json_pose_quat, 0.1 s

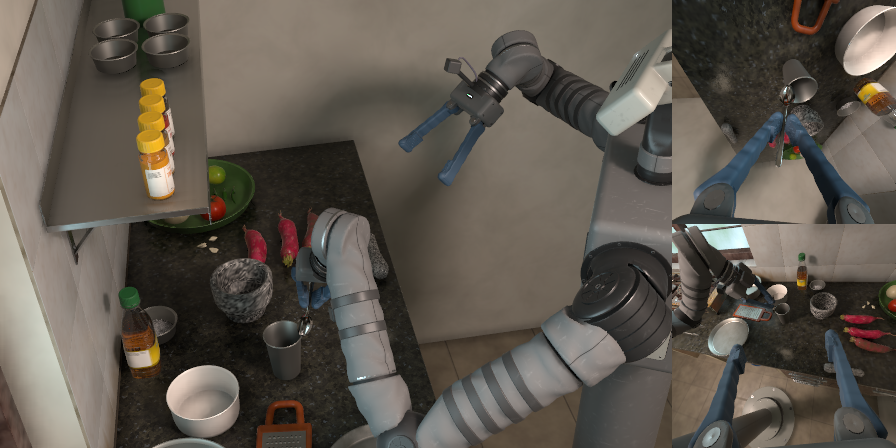R 416 -110 372, 53 58 -62, 72 -69 -3, 124. L 568 127 197, 38 -31 -87, 88 41 24, 5. Camera 77 1230 1263, 29 -75 -60, -94 -33 -5
{"right": {"position": [0.416, -0.110, 0.372], "rotation": [0.182, -0.832, -0.347, -0.393], "gripper": 0.124}, "left": {"position": [0.568, 0.127, 0.197], "rotation": [0.252, 0.543, 0.801, -0.020], "gripper": 0.005}}

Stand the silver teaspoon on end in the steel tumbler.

{"left": {"position": [0.601, 0.131, 0.201], "rotation": [0.230, 0.432, 0.870, -0.055], "gripper": 0.000}}
